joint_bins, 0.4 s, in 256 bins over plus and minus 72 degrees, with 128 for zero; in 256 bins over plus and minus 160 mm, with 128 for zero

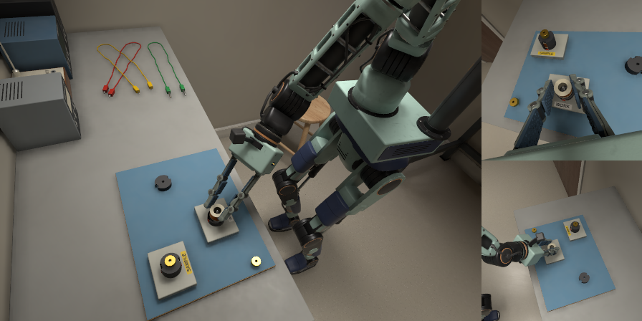R joints -42 34 -28 131 -40 -32 -144, 533 203 83, 57 36 -74, 53 -85 0, 34. Torso joints 403. Camera 642 518 645, -26 -59 -76, -96 27 12

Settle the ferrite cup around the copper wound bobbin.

128 132 128 128 131 124 126 49 128
